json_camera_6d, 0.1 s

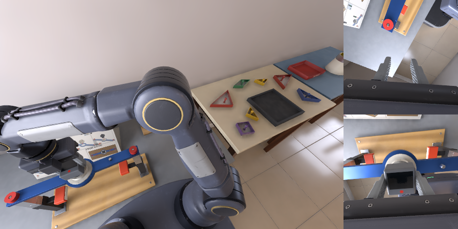R -319 167 446, 0 63 78, 91 -32 25, 56. L -509 247 298, 0 62 78, 71 55 -44, 41. Base. Camera 759, 0 -63 -78
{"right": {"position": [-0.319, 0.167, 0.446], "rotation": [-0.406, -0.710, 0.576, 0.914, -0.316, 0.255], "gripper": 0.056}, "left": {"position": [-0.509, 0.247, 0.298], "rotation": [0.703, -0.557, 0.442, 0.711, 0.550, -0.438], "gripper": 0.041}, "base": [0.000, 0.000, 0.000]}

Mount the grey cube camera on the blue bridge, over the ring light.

{"right": {"position": [-0.319, 0.169, 0.450], "rotation": [-0.406, -0.710, 0.576, 0.914, -0.315, 0.255], "gripper": 0.046}, "left": {"position": [-0.509, 0.247, 0.297], "rotation": [0.703, -0.556, 0.443, 0.711, 0.550, -0.438], "gripper": 0.041}, "base": [0.000, 0.000, 0.000]}
